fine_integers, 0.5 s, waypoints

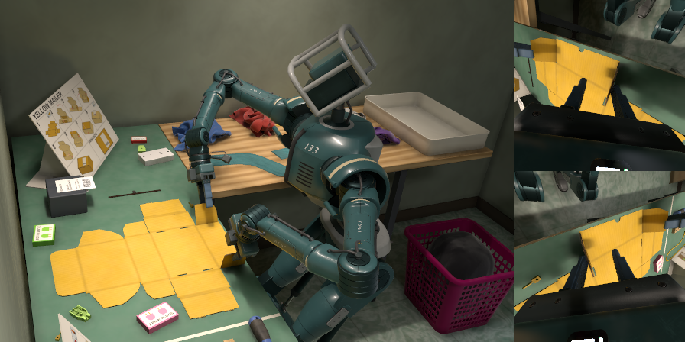R 376 -97 71, -7 56 -82, -12 81 57, 45. L 343 136 71, 8 -56 -82, -11 82 -57, 46. Base. Camera 691 1325 991, -28 -83 -48, -96 27 9
37620,-9657,7117,2096,-29644,-9242,4500,34336,13593,7061,-2065,29530,-9163,4556,0,0,0

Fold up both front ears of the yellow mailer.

36938,-4683,4402,2082,-29589,-9367,4485,35043,8576,4325,-2070,29517,-9210,4541,-12,2,2
